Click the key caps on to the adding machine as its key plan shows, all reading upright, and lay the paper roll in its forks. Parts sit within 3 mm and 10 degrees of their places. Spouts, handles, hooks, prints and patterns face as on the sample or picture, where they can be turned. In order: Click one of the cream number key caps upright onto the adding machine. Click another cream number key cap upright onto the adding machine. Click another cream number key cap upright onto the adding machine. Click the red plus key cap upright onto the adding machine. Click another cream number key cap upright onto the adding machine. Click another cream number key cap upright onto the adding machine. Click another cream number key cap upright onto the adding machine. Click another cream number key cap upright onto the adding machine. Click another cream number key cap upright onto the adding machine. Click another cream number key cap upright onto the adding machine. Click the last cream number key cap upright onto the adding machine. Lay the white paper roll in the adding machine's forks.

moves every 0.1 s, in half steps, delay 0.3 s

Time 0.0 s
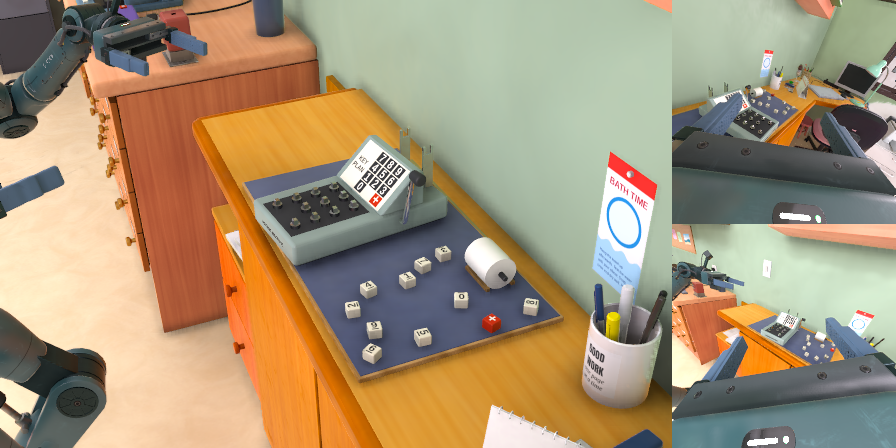C533 R416605444558507581576459450110e353670398 L436619559578507438438492422110e341664615

hold
B504500502
B515500508
B530500515
B543501521
B552501526
B556502529
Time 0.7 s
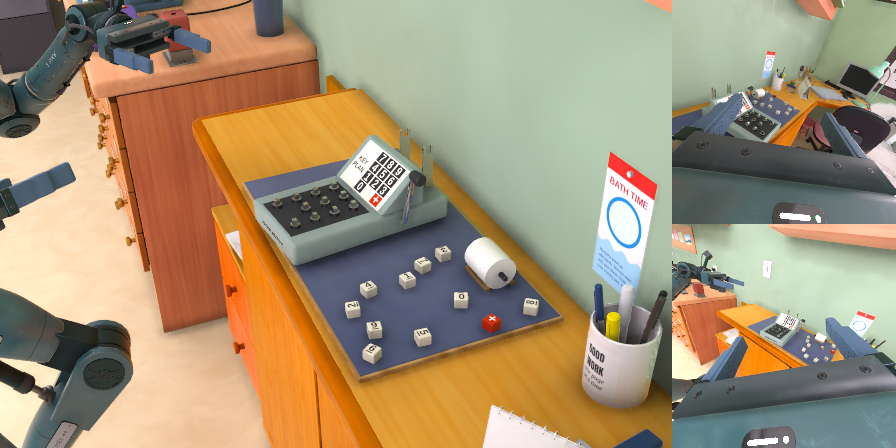C533 R418605445557507582576458450110e356670399 L437619560579507439439492421110e342664616

B558502530
B554501528
B547501525
B537501519
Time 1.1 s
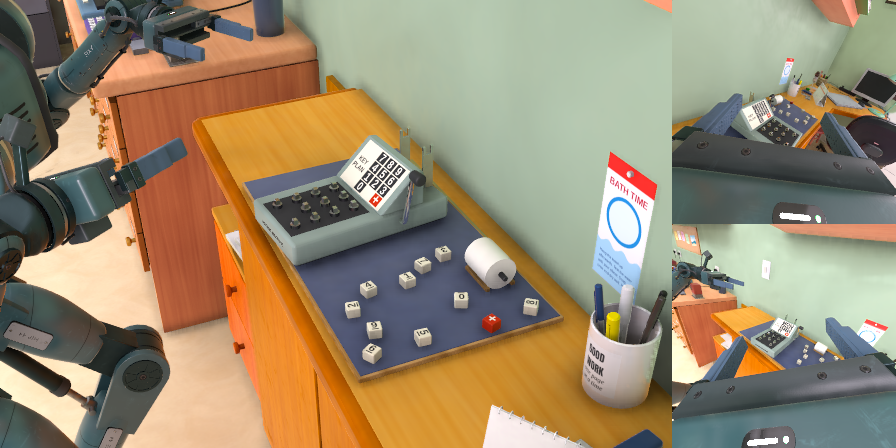C533 R448605458550507587581459457110e385670405 L457619574584507446446492416110e354664620

B523501512
hold
hold
hold
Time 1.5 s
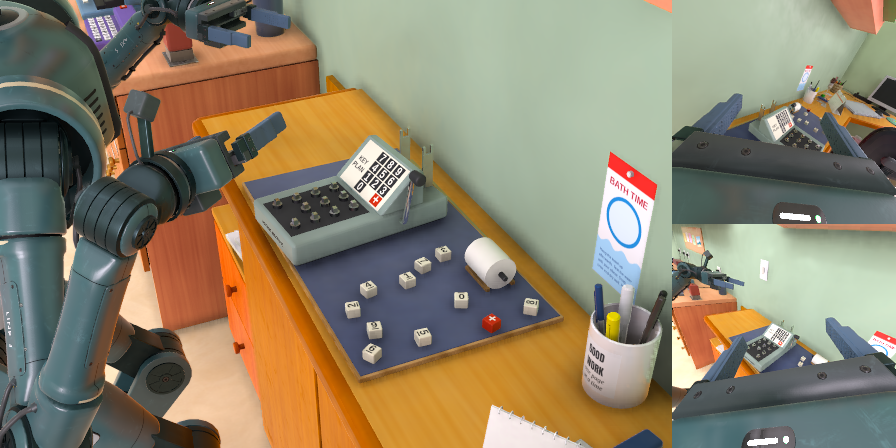C533 R470606470543508590583459463110e413670413 L471620586587507452452492413110e366664625

hold
hold
hold
R506500501497498505460
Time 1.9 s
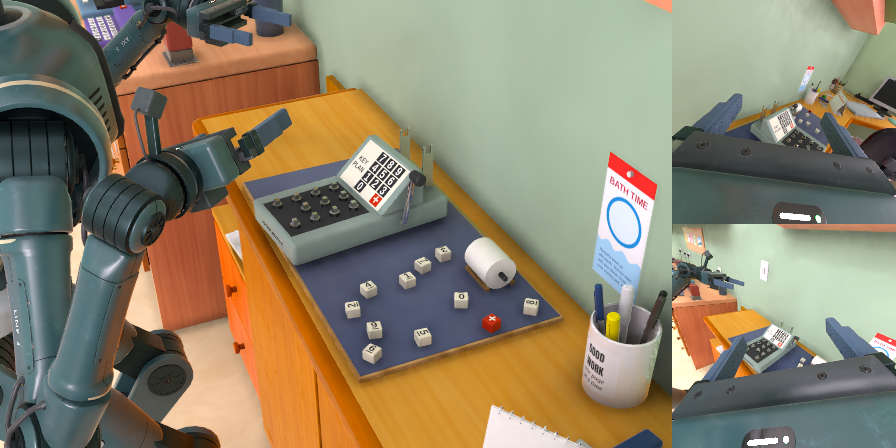C533 R470605470543507590583459463110e416670414 L471619586587507452452492412110e367664626

R514504501492494511460
R522512501487490514460
R528520502487490516460
R532532503485490515460
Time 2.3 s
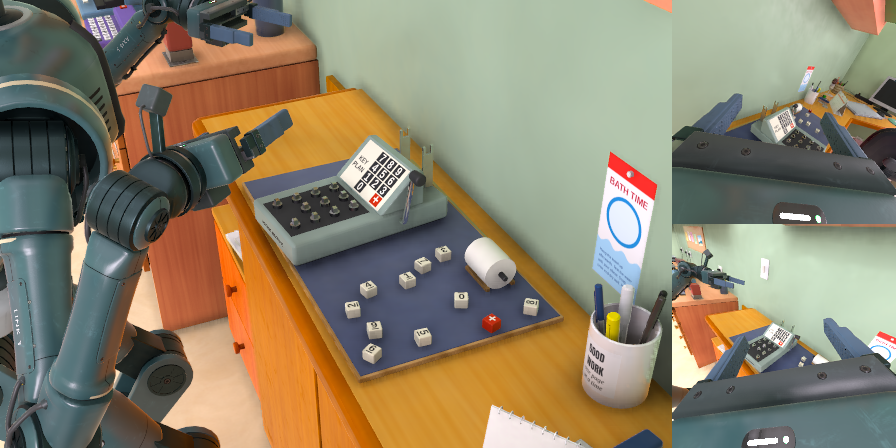C533 R471606470542510590585460465100e417669413 L471619586587507452452492412110e367664626

R534544503485490515460
R536552503485490515461
R538556504483490515500
R538562504483490513500
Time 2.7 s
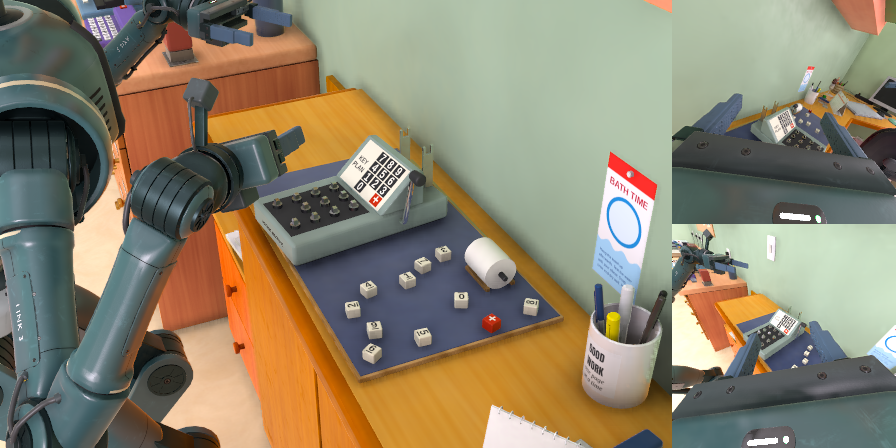C533 R478611471532525591592467476064e421662406 L471619586587507452452492412110e367664626

R536566503483490513500
R536572503481490512500
R538574504481490512500
R538580504481490512500e522466484
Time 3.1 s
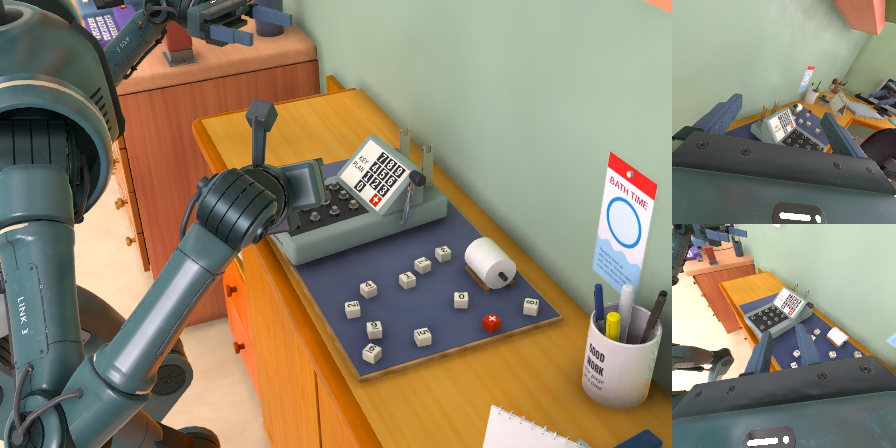C533 R486625472521539590596476488030e424656402 L471619586587507452452492412110e367664626

R538584504481490510500e525466487
R536588503481490510500
R536590503481490510500
R534586505480490508500
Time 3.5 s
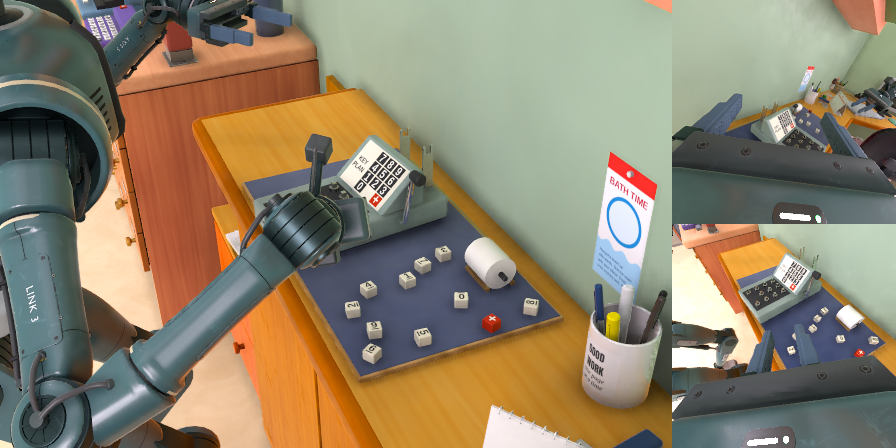C533 R494642472510553584599484499030e428650398 L471619586587507452453492412110e367664626

R532582505480490508500
R526570503480490510500
R518556504480490508500
R512538502483492505500
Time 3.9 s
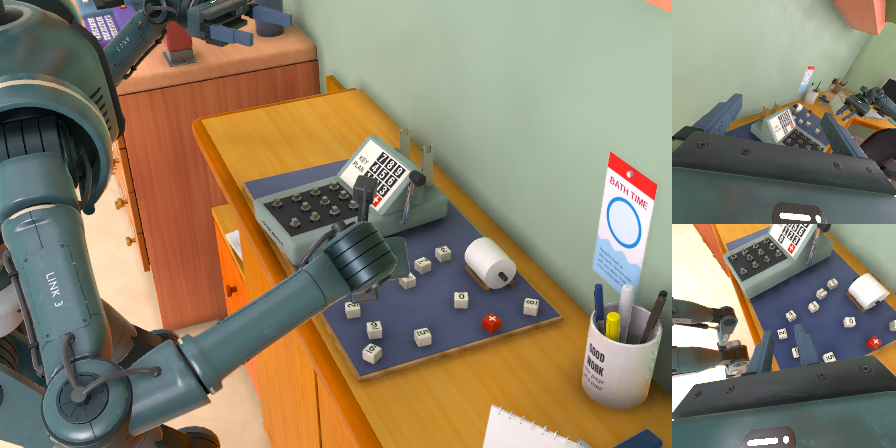C533 R502662473499565576599492509030e437644398 L471619586587507452453492412110e367664626

R506524501489496502500
R502516500496498501500
R500512500
R500506500
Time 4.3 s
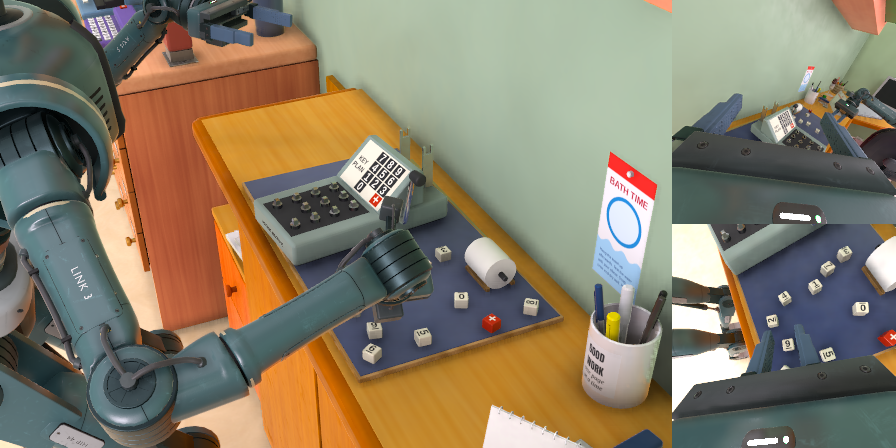C533 R506672473491574567599498515030e445645403 L471619586587507452453492412110e367664626

hold
hold
R500500500
hold
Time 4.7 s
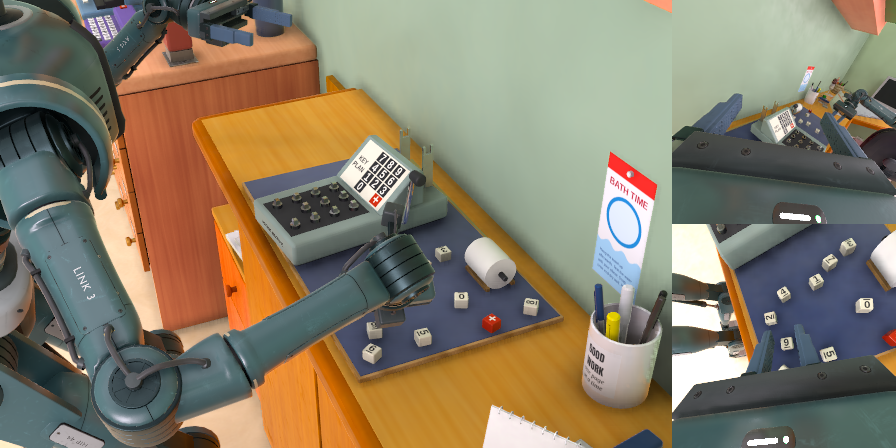C533 R506675473490575565599499516030e446645404 L471619586587507452452492412110e367664626

R500504498
R498512498498502500500
R499522496
R498528498498502500500
R500530500
R500526500
R500518498
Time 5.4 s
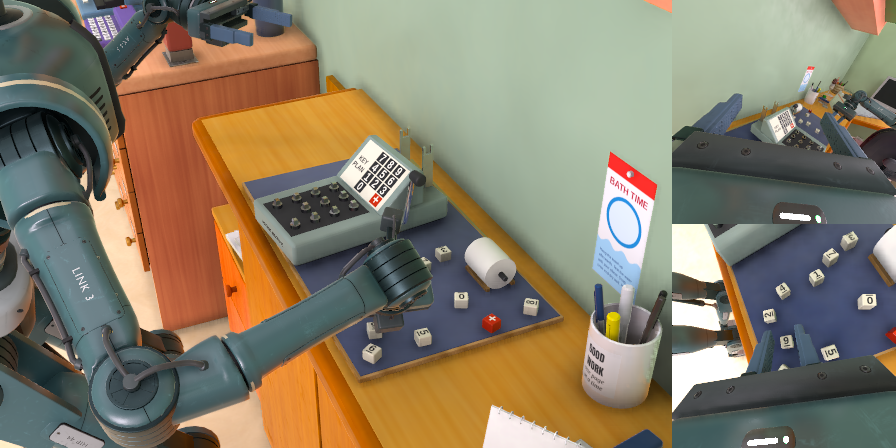C533 R506677473491576564599499515030e445646403 L471619586587507452452492412110e367664626

hold
R500502500
R500500502500500500491
hold
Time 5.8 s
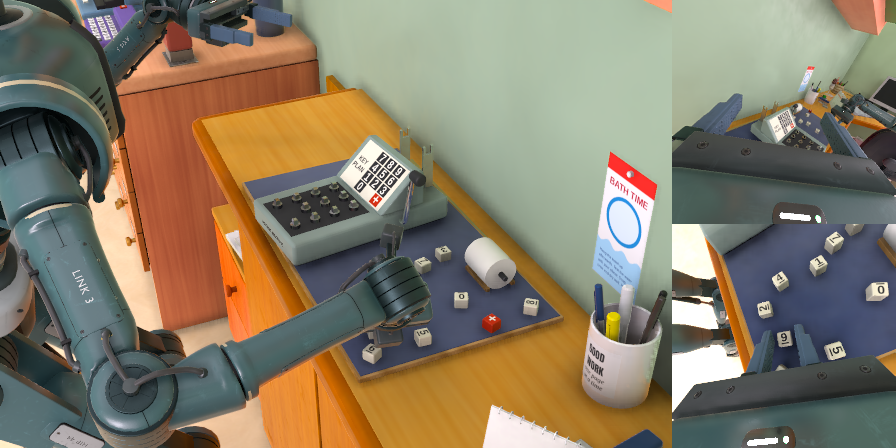C533 R506683472491576564599499515030e444647404 L471619586587507452452492412110e367664626

R500498500500500500491
hold
R500500500500500500492
hold
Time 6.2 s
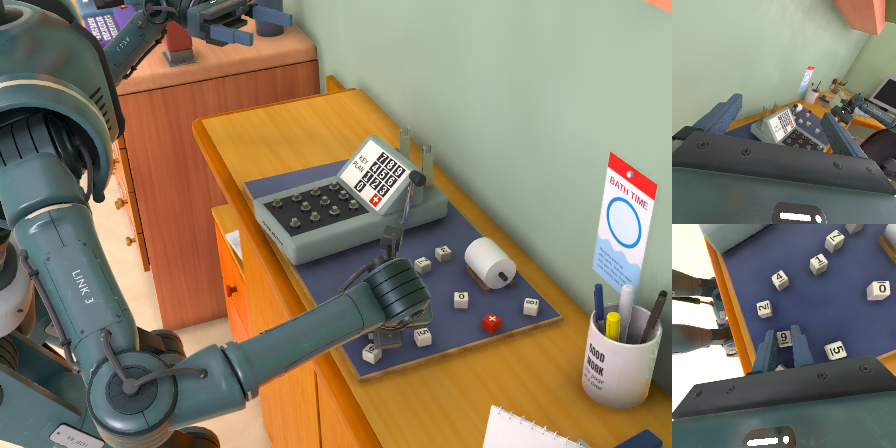C533 R506683473491576564599499515021e444647404 L471619586587507452452492412110e367664626

R500500500500500500492
hold
hold
R500482500
R500464502500502500500
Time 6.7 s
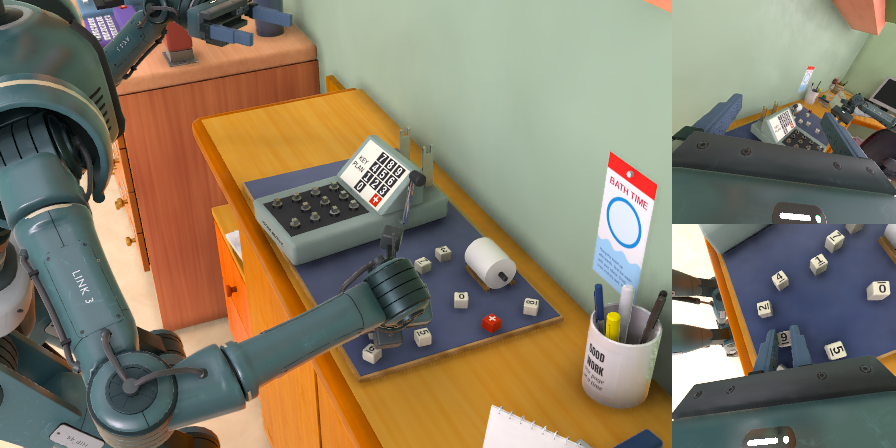C533 R506683473491576564599499515018e444647404 L471619586587507452452492412110e367664626

R500460512500510500500
R499466526500520500500
R497470542500528500500e493502496
R499470555500534500500
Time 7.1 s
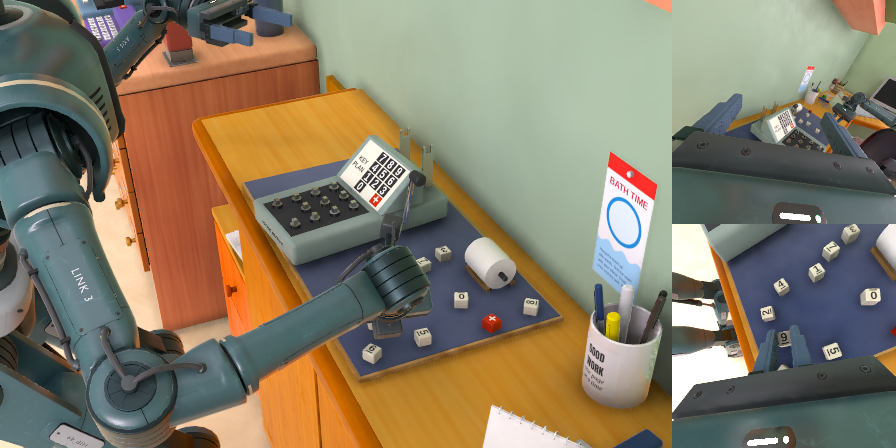C533 R506679473492576564599499514018e445646403 L471619586587507452452492412110e367664626

R499472565502536500500
R497474571500536500500
R495478574500536500500
R495480574500536500500
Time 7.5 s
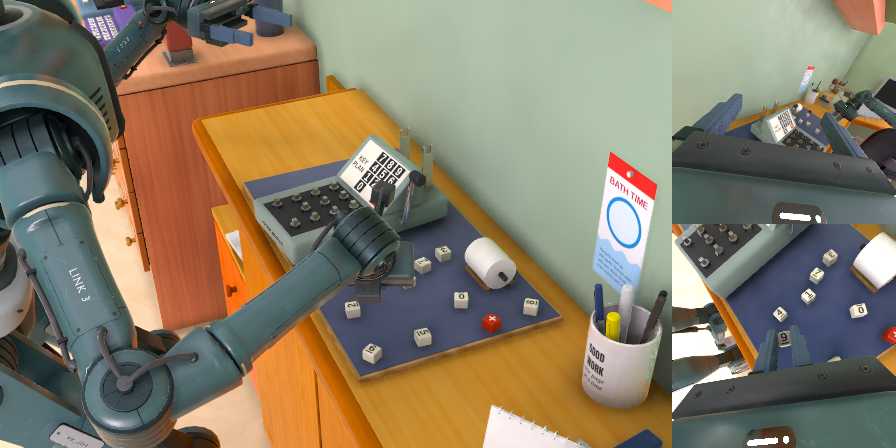C533 R506671483507576564600499491018e444645402 L471619586587507452452492412110e367664626

R497484573500536500500e531538549
R497486573500536500500e534542562
R495488573500538500500e536540571
R497490573500538500500e538538582
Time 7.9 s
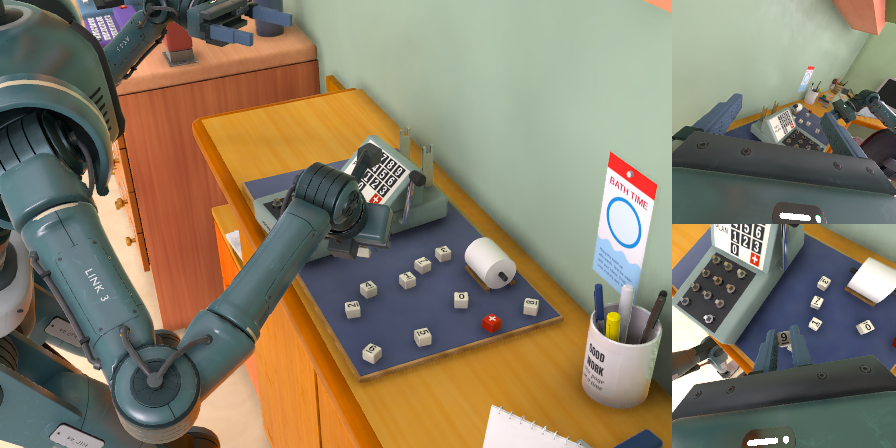C533 R504666500524576561593499464018e449649408 L471619586587507452453492412110e367664626

R497494571500536500500e536536589
R495496571500536500500e531532596
R496498567500536500500
R498498559500536500500e527508585
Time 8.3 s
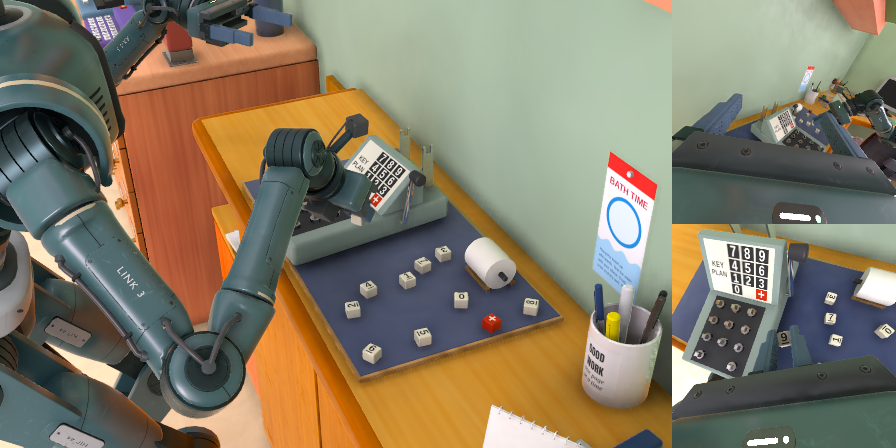C533 R504664516540575552580499440018e457658424 L471619586587507452453492412110e367664626

R498500549500538498500e530494570
R499502536500536498500e527486555
R499504522500526500500e519488537
R500504512500516500500e512490521
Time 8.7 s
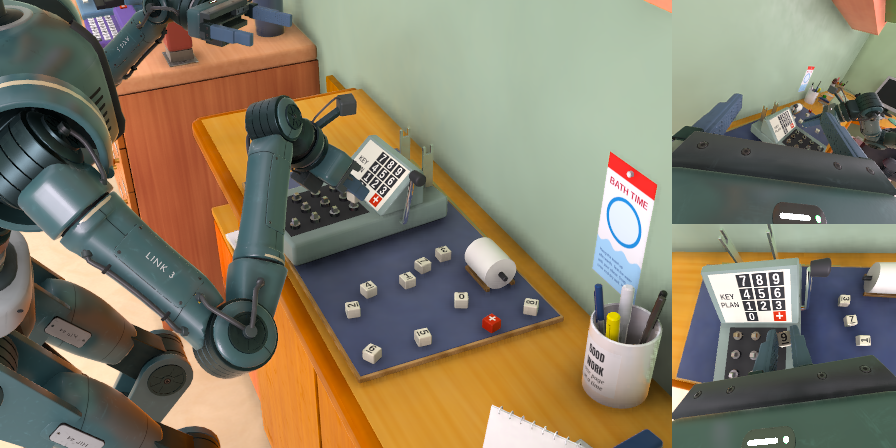C533 R503663530553575539560499420018e464663445 L471619586587507452453492412110e367664626

R499506504e507490504
R500508502500502500500e508490493
Re508490489
hold
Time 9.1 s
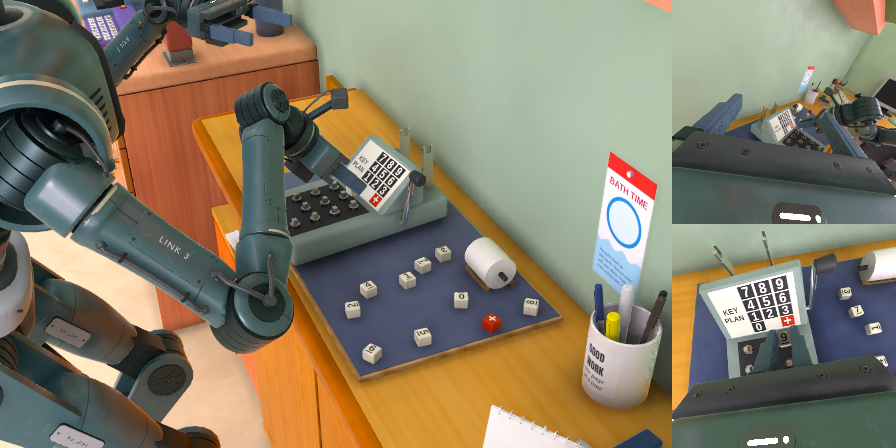C533 R503664534560575530545499411018e468660453 L471619586587507452452492412110e367664626

R500500498
Re503494495
hold
hold
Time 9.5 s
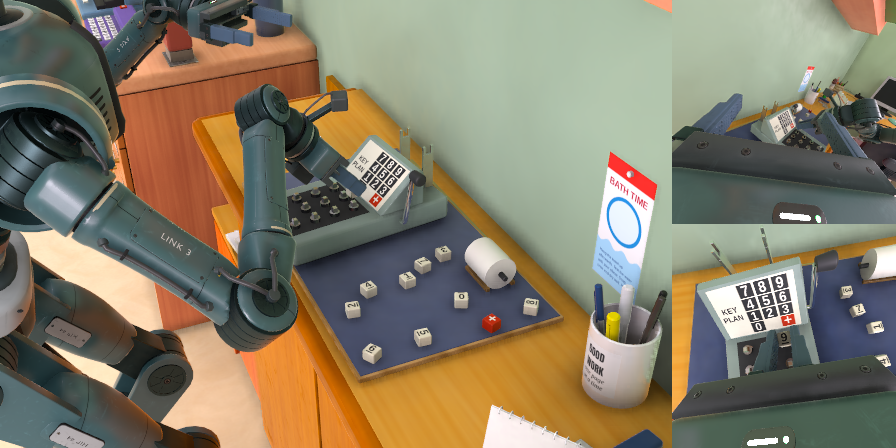C533 R503665535560575529545499411018e470658452 L471619586587507452452492412110e367664626

hold
hold
R500508502
R497516504502500500500e502496490
R498516502e507490487
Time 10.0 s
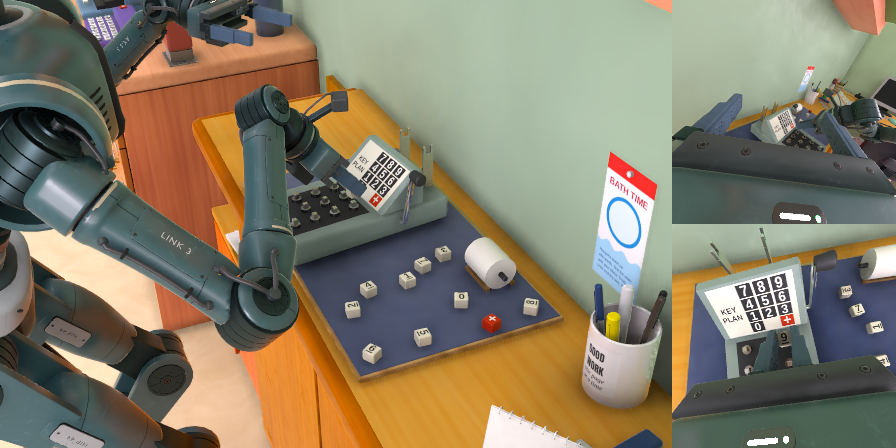C533 R503665534560575529545499411018e470658452 L471619586587507452452492412110e367664626

R500510500e506490489
R502510500e506490491
R500514500e504490491
R500516500e504492491
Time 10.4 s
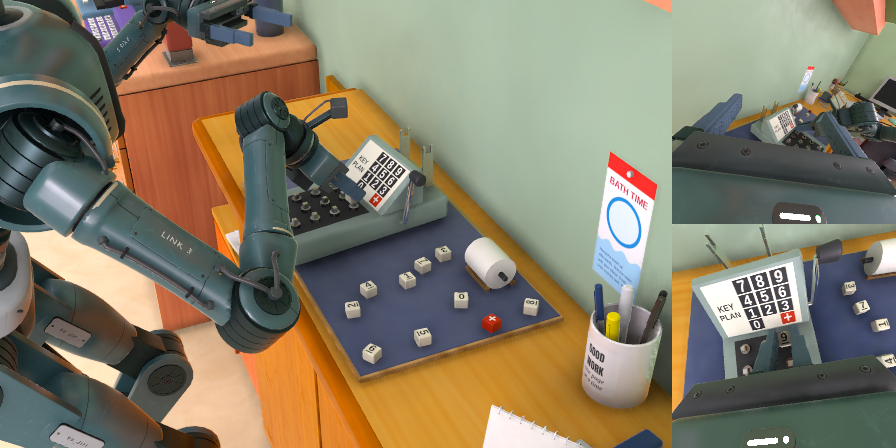C533 R502668535559575530545500411018e470657450 L471619586587507452452492412110e367664626

R500516500e502494490
R500518498e500498492
R500518498
R500518500
